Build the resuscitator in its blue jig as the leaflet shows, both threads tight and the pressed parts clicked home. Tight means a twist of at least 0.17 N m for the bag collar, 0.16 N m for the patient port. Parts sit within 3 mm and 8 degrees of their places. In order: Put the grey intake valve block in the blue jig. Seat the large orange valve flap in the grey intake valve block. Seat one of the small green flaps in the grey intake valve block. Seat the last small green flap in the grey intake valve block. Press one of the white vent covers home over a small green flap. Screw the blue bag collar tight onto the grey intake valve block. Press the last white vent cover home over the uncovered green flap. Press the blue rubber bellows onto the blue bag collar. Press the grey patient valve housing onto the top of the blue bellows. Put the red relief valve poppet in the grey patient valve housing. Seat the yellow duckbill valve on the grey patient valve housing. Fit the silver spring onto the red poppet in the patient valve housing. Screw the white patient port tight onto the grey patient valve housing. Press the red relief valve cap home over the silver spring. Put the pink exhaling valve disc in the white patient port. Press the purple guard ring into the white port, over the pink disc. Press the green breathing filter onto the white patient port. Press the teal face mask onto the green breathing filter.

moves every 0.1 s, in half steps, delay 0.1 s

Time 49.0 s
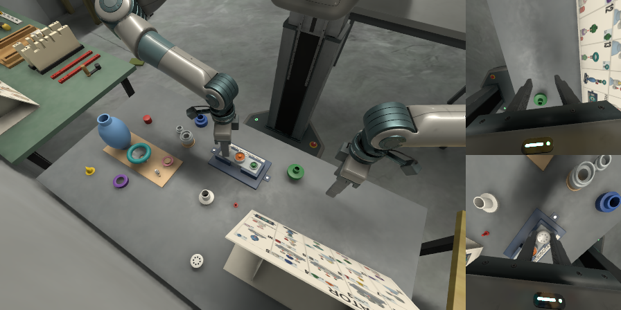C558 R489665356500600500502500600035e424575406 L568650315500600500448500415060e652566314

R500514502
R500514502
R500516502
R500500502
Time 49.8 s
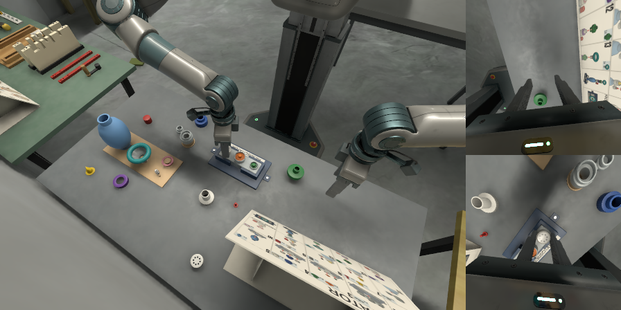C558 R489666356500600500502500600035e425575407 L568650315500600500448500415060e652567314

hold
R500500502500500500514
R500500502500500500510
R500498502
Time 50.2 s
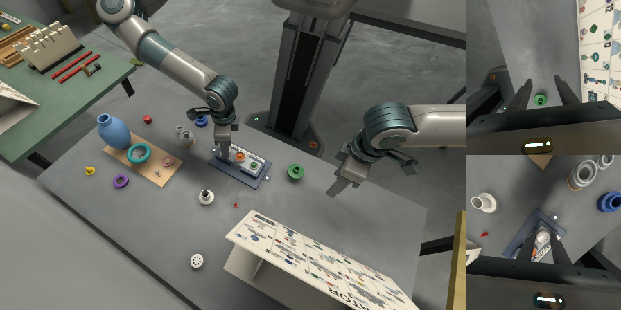C558 R489666356500600500502500600048e425576406 L568650315500600500448500415060e652566314

R500484504
R500466504
R493450511500494500500
R485442523500482500500
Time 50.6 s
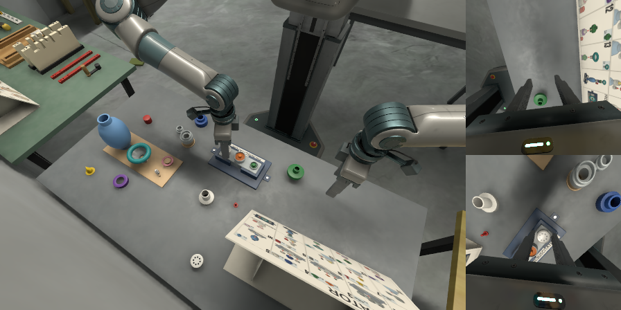C558 R489664356500600500502500600045e424575406 L568650315500600500448500415060e652566314

R473450543500472500500
R459462564502462500500
R449478581502458500500
R444490588502456500500
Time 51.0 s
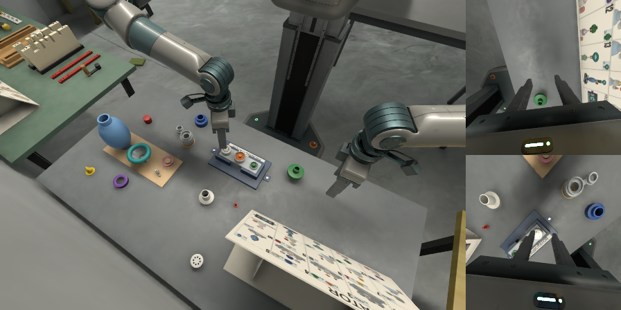C558 R485656362500600500489500599045e419568411 L569650315500600500448500415060e652566314

R442502590500456500500
R444510590500456500500
R442516590500456500500
R444520590502456500500e461482582
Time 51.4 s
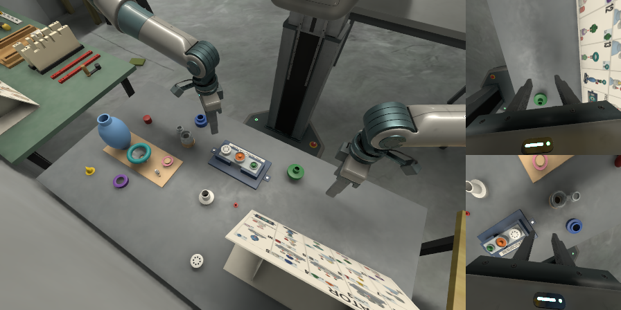C558 R474656378500600500460500592045e408564428 L568650316500600500448500415060e652566314

R446524587502456500500
R449528583502456500500
R456530568500464500500
R468532551500474500500
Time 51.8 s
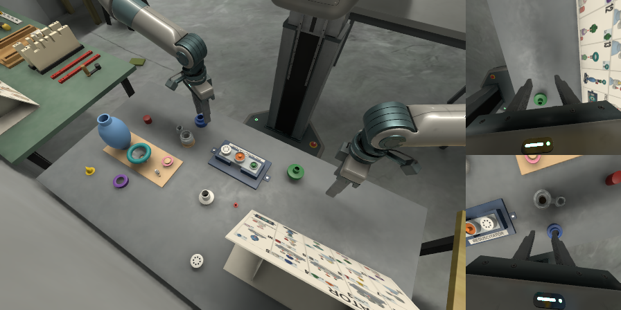C558 R465660392500600500438500578045e402562442 L568650316500600500448500415060e652566314

R481524530
R492514515
hold
hold
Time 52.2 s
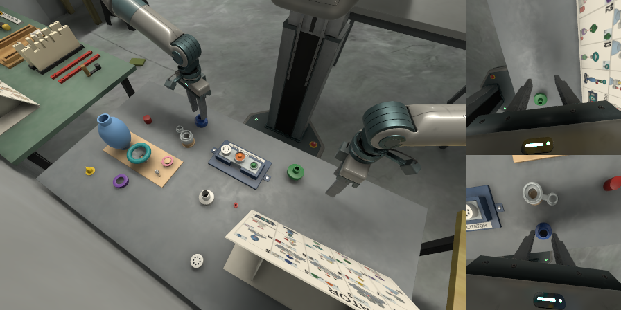C558 R462664397500600500431500573045e402563446 L568650316500600500448500415060e652566314

hold
R500512502500498500500
R500526502
R500532500
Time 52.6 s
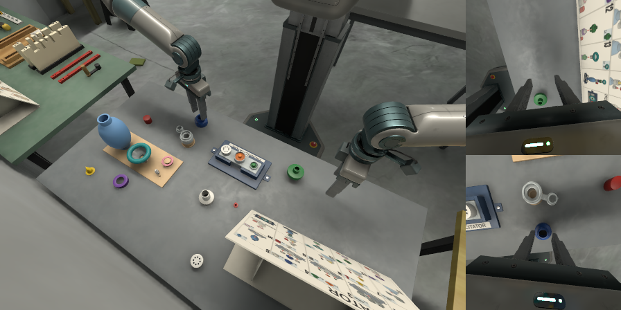C558 R462665397500600500431500573045e402563446 L568650316500600500448500415060e652566314

R500528500
R502520500
R500512502
hold
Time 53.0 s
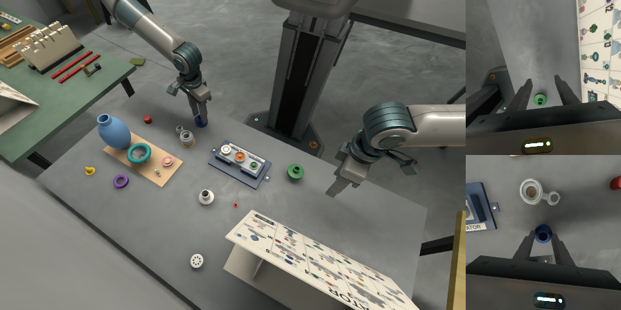C558 R462670397500600500431500572045e403566445 L568650316500600500448500415060e652566314

hold
hold
R502500502500500500460
R502500502500500500460
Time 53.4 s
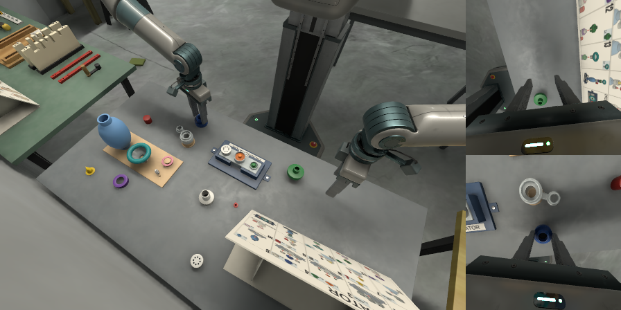C558 R462670397500600500431500572040e403566446 L568650316500600500448500415060e652566314

R502498502500500500490
R502498502500500500490
R500500502500500500490
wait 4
R502480498500498500500
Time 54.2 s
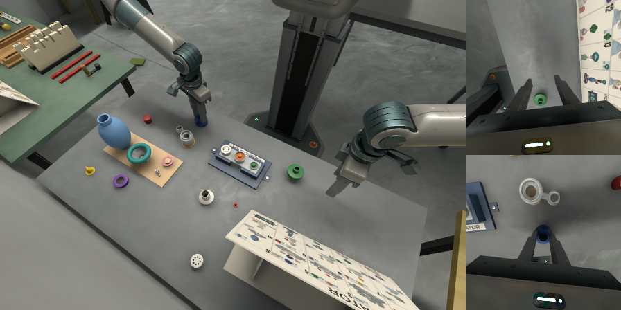C558 R462670397500600500431500572033e403566446 L568650316500600500448500415060e652566314

R507458491500492500500
R523438474500480500500e501460458
R539430456500468500500
R555432438500460500500
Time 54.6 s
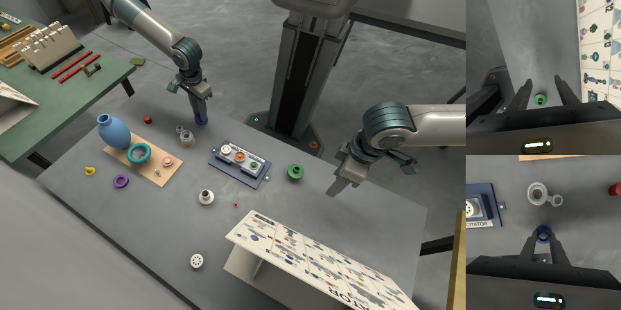C558 R464664395500600500426500567033e402563444 L568649316500600500448500415060e652566314

R563438424500456500500
R570446417500454500500
R572454415500454500500
R574460414500454500500
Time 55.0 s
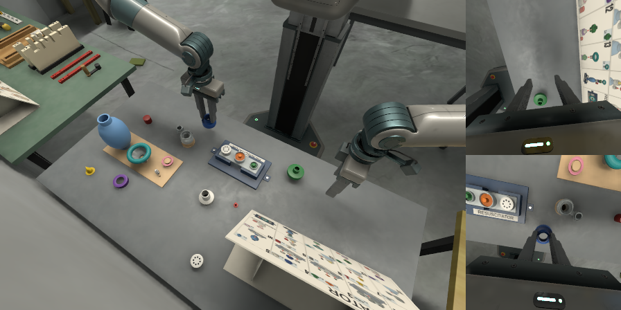C558 R476653380500600500410500543033e409556422 L568650315500600500448500415060e652566314

R574464412500454500500
R576470412500454500500
R576476410498454500500e569476401
R576486410498454500500
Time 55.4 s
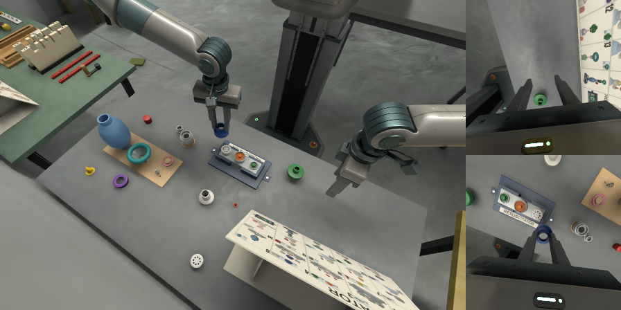C558 R487648366500600501402499521033e416553408 L568650315500600500448500415060e652566314

R572496413498456500500
R562512428498462500500
R546526445498470500500
R528538467498480498500
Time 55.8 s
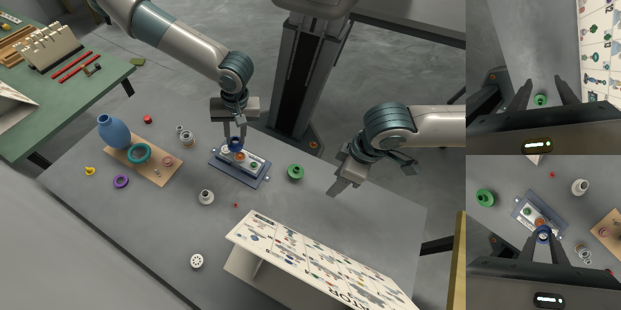C558 R499649351499600501400499494033e431552391 L569650315500600500448500415060e652566314

R514540483
R504530496
hold
hold
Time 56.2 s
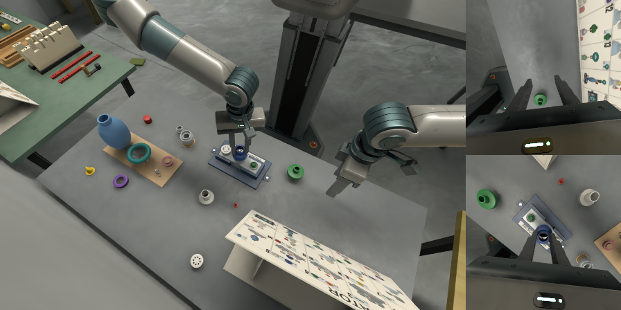C558 R501655348500600500401500490033e433556390 L568650316500600500448500415060e652566314

hold
hold
R500500502
R500502502500500502500
R500506502
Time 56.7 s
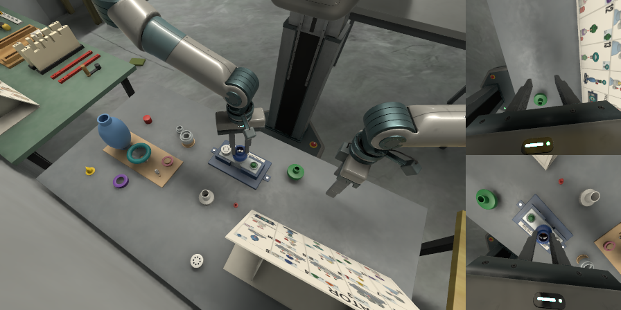C558 R501655348500600500401500490033e433556390 L568650315500600500448500415060e652566314

R500508502
R498510502
R498510502
R498512504
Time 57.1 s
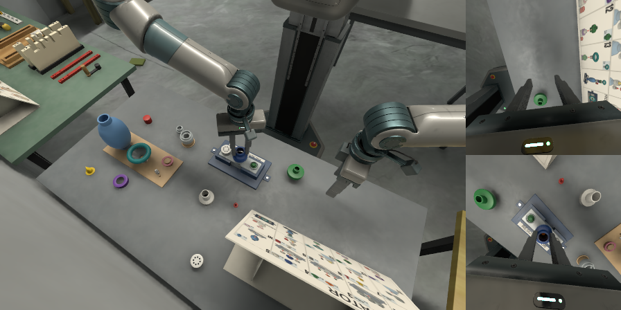C558 R501657348499600500401499490033e434557389 L569650315500600500448500415060e652566314

R500512504
R500510504
R500510502
R500508502
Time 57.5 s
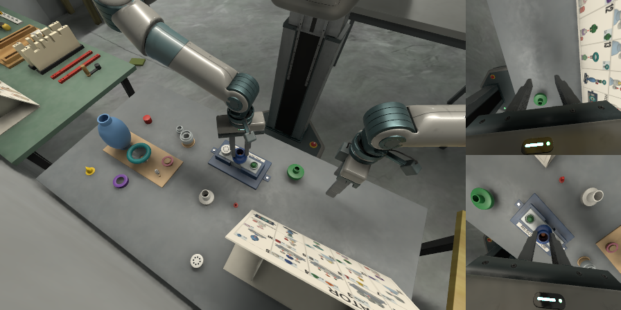C558 R501659348499600500401499490033e434559390 L568650315500600500448500415060e652566314

hold
R500502502500500500500
hold
hold
hold
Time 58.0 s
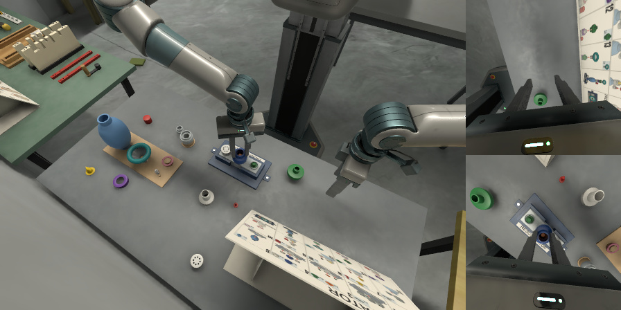C558 R501659348500600501401500490033e434559390 L568650316500600500448500415060e652566314

R500502502500544500500
R500502502500588500500
R500502502500624500500
R500502504498634502500
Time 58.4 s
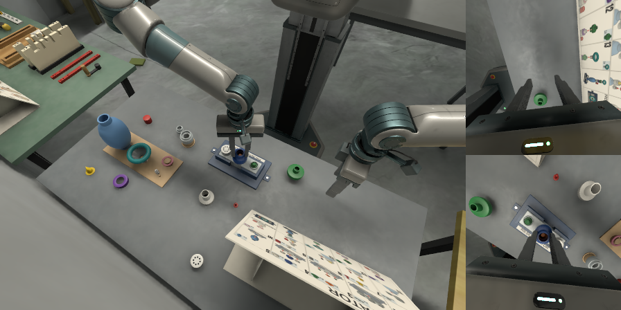C558 R501659348500600501402500519033e434562391 L568650316500600500448500415060e652566314

R500502504500638502500
R500502504500638502500
R500502502500638502500
R500502502500638502500
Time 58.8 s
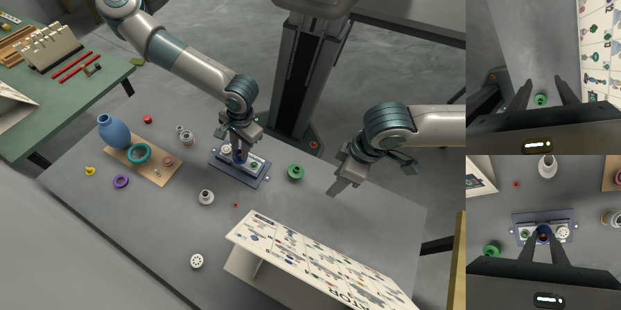C558 R501660348500600500445500583033e433569394 L568650316500600500448500415060e652566314

R500502502500638500500
R500502502500638500500e504540517
R500502502500638500500
R500502502500640500500
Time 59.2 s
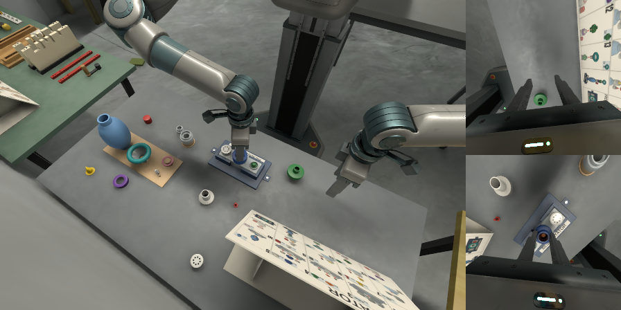C558 R501660348499600500521500598033e434576397 L568650315500600500448500415060e652566314

R502502502500640500500
R502502502500638500500
R500500502498638500500
R500500502498638500500
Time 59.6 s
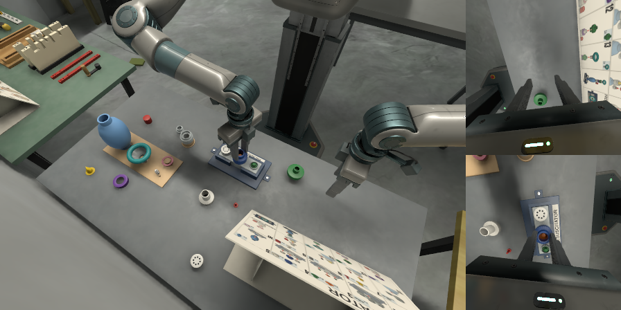C558 R501660348499600501585500552033e435584400 L568650316500600500448500415060e652566314

R500500502498638500500
R500500502500638500500
R500500502500638500500
R500500502500638502500
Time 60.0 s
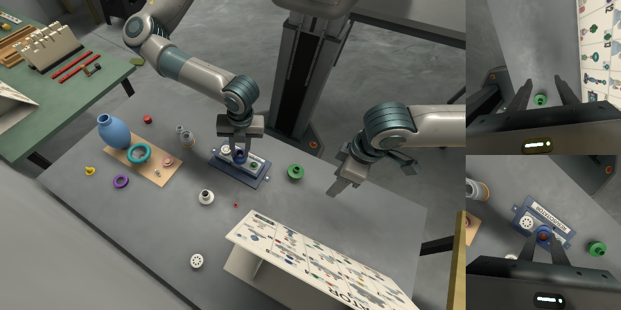C558 R501660348500600500599500485033e437590403 L568650315500600500448500415060e652566314

R500500502500638502500
R500500502500638502500
R500500502500638502500
R500500502500632502500e530548519
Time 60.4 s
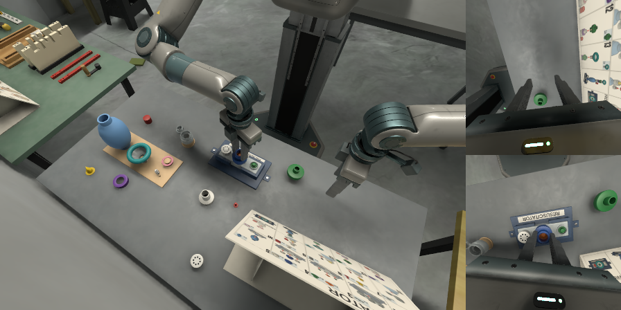C558 R501660348500600501557501418033e441599407 L569650315500600500448500415060e652566314

R500500502500610502500
R500500504500582502514
R500500504500548502508
hold
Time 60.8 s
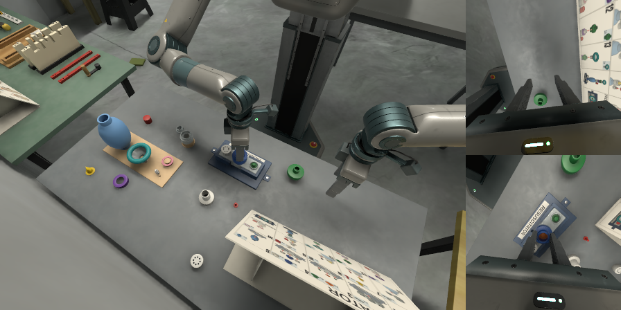C558 R501660348500600501493501400046e445606411 L568650316500600500448500415060e652566314

hold
R500498502500494500500
R500498502500456500500
R500498502500412498500
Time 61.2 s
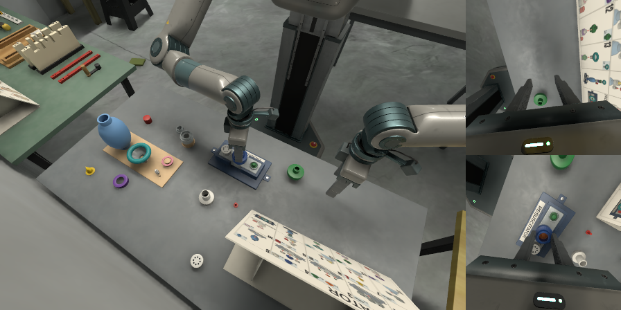C558 R501660348499600500484500401041e446607411 L568650315500600500448500415060e652566314

R498498502500382498500
R498498502500368498500
R498498502500366500500
R500498502500366500500
